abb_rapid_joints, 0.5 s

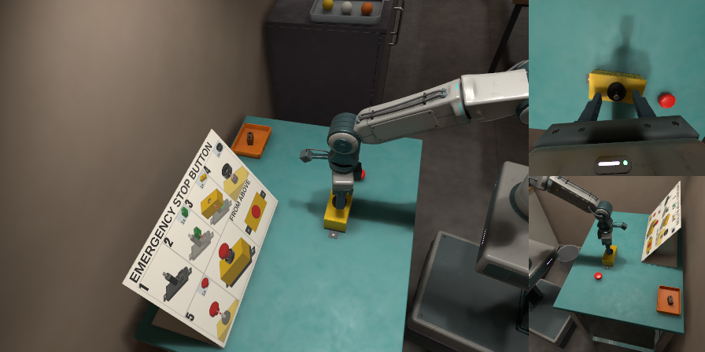R joints -52 34 -35 93 21 59 168, 538 251 90, 2 0 -100, 39 -92 1, 56. Torso joints 430. Base. Camera 349 816 893, 38 -52 -77, -87 -48 -11
MoveAbsJ [-52.2,33.8,-34.7,93.0,21.3,59.1,168.1], vmax, fine, tool0;
g_MoveTo 55.7;
Set_torso [429.6];
Set_base [0.0,0.0,0.0];

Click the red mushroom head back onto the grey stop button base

MoveAbsJ [-41.5,17.0,-28.9,110.4,27.1,40.5,132.9], vmax, fine, tool0;
g_MoveTo 59.4;
